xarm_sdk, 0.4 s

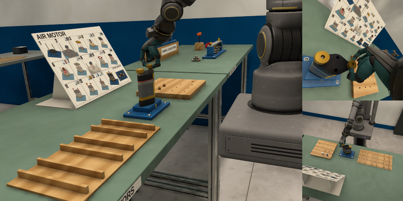R 453 -68 130, 0 0 -100, 87 -50 0, 8, tips 9 25 90, 17 53 92, 6 38 52. Base. Camera 50 783 306, 41 -86 -29, -91 -42 -5
arm.set_servo_cartesian([453.3, -68.3, 129.8, -179.9, 0.0, 60.2])
arm.set_gripper_position(87)
arm.move_thumb(9.4, 24.6, 90.3)
arm.move_index(16.9, 53.3, 91.5)
arm.move_middle(5.6, 37.5, 52.4)
base.move(0.0, 0.0, 0.0)

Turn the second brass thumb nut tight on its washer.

arm.set_servo_cartesian([452.9, -68.0, 130.6, -179.9, -0.1, 52.3])
arm.set_gripper_position(0)
arm.move_thumb(20.6, 43.6, 79.3)
arm.move_index(18.7, 33.9, 79.0)
arm.move_middle(5.6, 37.6, 52.7)
base.move(0.1, 0.0, 0.0)
